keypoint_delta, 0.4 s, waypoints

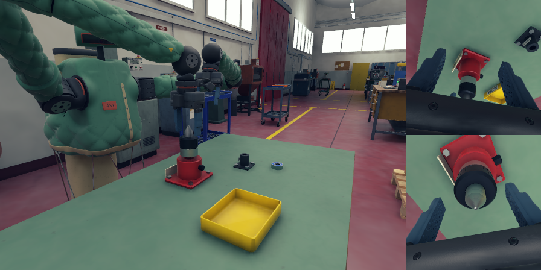R -49 169 732, 0 100 0, 71 0 -71, 80. L 14 110 981, -12 94 -33, 94 0 -34, 70. Base. Camera 337, 0 25 97, 100 1 0

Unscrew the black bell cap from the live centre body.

R501538498510500509493500494 L500500500 B500500500
